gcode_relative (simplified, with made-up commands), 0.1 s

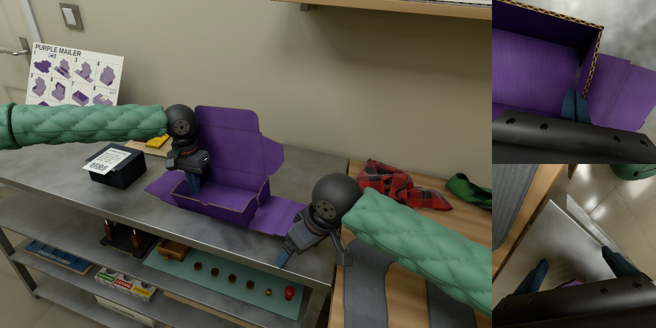R 700 -123 21, 13 21 -97, -83 56 1, 101. L 811 204 15, -1 -16 -99, 12 98 -16, 2. Base. Camera 242 -136 563, 78 26 -57, 35 -94 5

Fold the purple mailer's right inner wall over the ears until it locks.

T1 G91 G1 X0.1 Y4.5 Z1.7 A1.6 B-0.8 C-0.2 S100.8
T2 G91 G1 X0.0 Y0.0 Z0.0 A0.0 B0.0 C0.0 S0.0
